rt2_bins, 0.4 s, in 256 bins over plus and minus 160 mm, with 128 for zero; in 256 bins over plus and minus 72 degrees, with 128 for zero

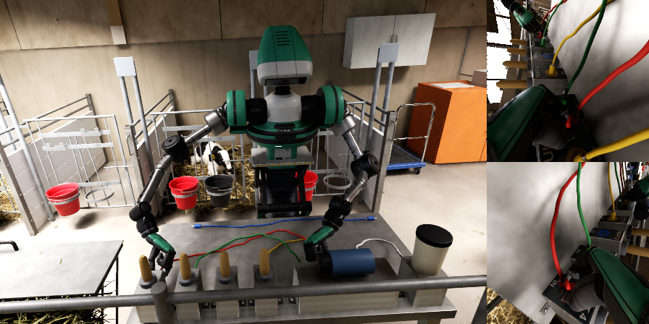R 549 -481 54, 66 -18 -73, -4 96 -27, 5, tips 16 33 124, 15 60 126, 7 46 62, -10 43 56, -22 42 51. L 550 46 55, 63 4 -77, -5 100 1, 5, tips 16 -32 124, 16 -59 126, 7 -45 63, -10 -43 56, -22 -42 51. Base. Camera 1267 -178 771, -91 -1 -41, 2 100 -5

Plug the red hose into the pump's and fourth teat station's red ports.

0 137 128 128 128 128 128 255 128 130 127 129 126 127 128 128 129 128 128 128 128 128 128 137 129 127 128 128 128 255 128 126 128 129 130 127 128 128 128 128 128 128 128 128 128 128 128 128
